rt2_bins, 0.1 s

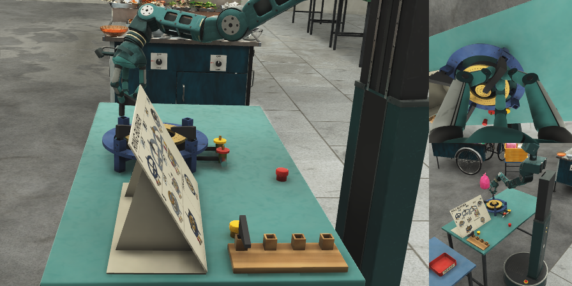R 581 -285 157, 7 5 -100, -83 -55 -9, 6, tips 0 -19 153, 7 4 150, -7 4 149. Base. Camera 848 1333 614, -30 -89 -34, -95 30 5

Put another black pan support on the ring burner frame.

0 126 127 127 125 131 127 255 128 128 128 128 128 128 128 128 128 128 128 128
